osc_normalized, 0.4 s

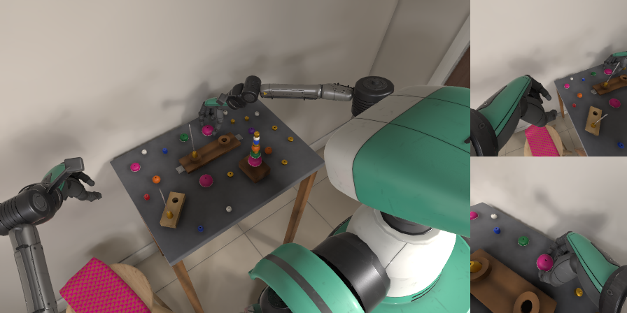R 687 -1 18, -7 41 -91, 98 17 0, 26, tips 15 18 124, 15 75 126, 6 43 74, -10 40 66, -22 39 60. L 528 390 221, 1 -42 -91, -100 0 -1, 13, tips 15 -27 124, 15 -66 125, 6 -44 74, -10 -40 66, -22 -39 59. Base. Camera 39 348 841, 48 -34 -81, -59 -81 -1

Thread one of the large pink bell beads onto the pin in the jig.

[-0.003, 0.006, -0.009, 0.000, 0.000, 0.000, 0.62, 0.000, 0.012, 0.000, 0.001, -0.034, 0.000, 0.000, 0.000, 0.000, 0.000, 0.000, 0.000, 0.000, 0.000, 0.000, 0.000, 0.000, 0.000, 0.000, 0.000, 0.000, 0.73, 0.000, 0.000, 0.000, 0.000, 0.000, 0.000, 0.000, 0.000, 0.000, 0.000, 0.000, 0.000, 0.000, 0.000, 0.000, 0.000, 0.000, 0.000]
